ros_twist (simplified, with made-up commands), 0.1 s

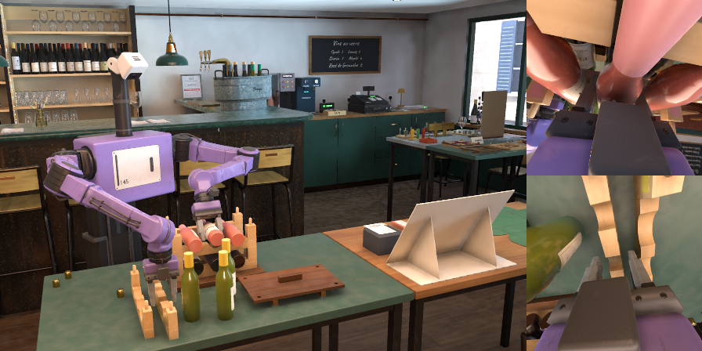R 613 -232 850, 0 0 -100, -41 -91 0, 50. L 506 44 939, 50 -22 -84, 40 92 0, 54. Base. Camera 1741 -942 1507, -69 69 -22, 71 70 -2

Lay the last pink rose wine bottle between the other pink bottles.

right_twist: {linear: {x: 0.003, y: 0.000, z: -0.033}, angular: {x: 0.00, y: 0.00, z: 0.00}}
right_gripper: {position: 0.050}
left_twist: {linear: {x: 0.002, y: -0.003, z: -0.018}, angular: {x: 0.00, y: 0.00, z: 0.00}}
left_gripper: {position: 0.044}
cmd_vel: {linear: {x: 0.000, y: 0.000}, angular: {z: 0.00}}
